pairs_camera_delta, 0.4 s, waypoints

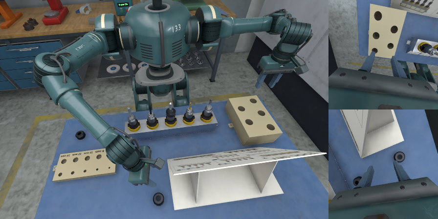R -39 233 581, 37 60 70, -3 77 -64, 56. L 411 -102 661, 3 64 77, -100 6 -1, 46. Base. Camera 690, -3 -64 -77

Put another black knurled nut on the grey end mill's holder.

R: position x=+12 y=+74 z=-8 rotation rx=-1.0 ry=+12.3 rz=+7.0 | L: position x=+0 y=+0 z=+0 | base forward=+0 left=+0 turn_left=+0.0
